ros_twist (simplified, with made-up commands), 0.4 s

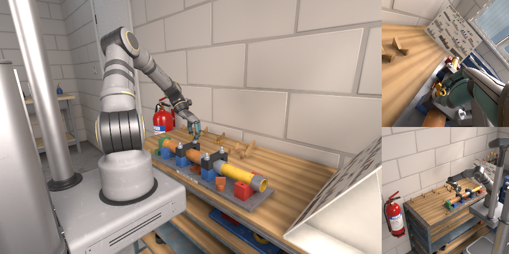R 410 122 135, 5 -4 -100, -7 -100 4, 13, tips 11 26 105, 18 52 106, 3 51 105. Base. Camera -129 -468 411, 63 72 -28, 74 -67 -4

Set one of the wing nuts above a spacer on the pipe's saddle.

twist: {linear: {x: 0.000, y: 0.000, z: 0.000}, angular: {x: 0.00, y: 0.00, z: 0.00}}
gripper: {position: 0.025}
thumb: {thumb_x: 0.002, thumb_y: -0.015, thumb_z: 0.000}
index: {index_x: 0.000, index_y: 0.017, index_z: 0.000}
middle: {middle_x: 0.000, middle_y: 0.016, middle_z: 0.000}
cmd_vel: {linear: {x: 0.000, y: 0.000}, angular: {z: 0.000}}
